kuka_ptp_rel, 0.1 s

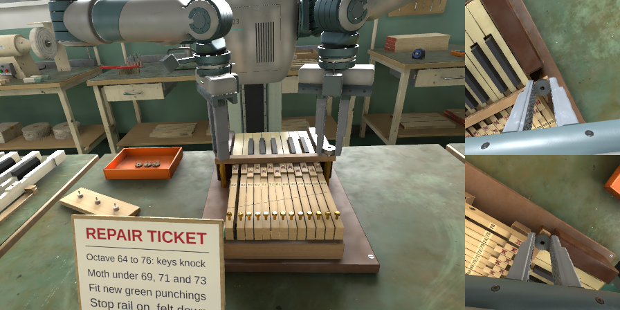R joints 97 24 -94 97 -84 88 -40, 609 -75 94, 0 0 -100, -93 -38 0, 26. L joints 109 31 -112 100 -76 76 43, 612 153 93, 0 0 -100, 36 93 0, 25. Torso joints 641. Camera 1178 0 372, -89 -8 -45, -6 100 -7

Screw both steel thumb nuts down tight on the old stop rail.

R: PTP_REL {A1 0.14, A2 -0.02, A3 -0.28, A4 0.00, A5 0.11, A6 -0.22, A7 10.21}
R: GRIP(0.4)
L: PTP_REL {A1 -0.58, A2 0.20, A3 0.88, A4 0.04, A5 -0.47, A6 0.62, A7 -12.01}
L: GRIP(0.0)
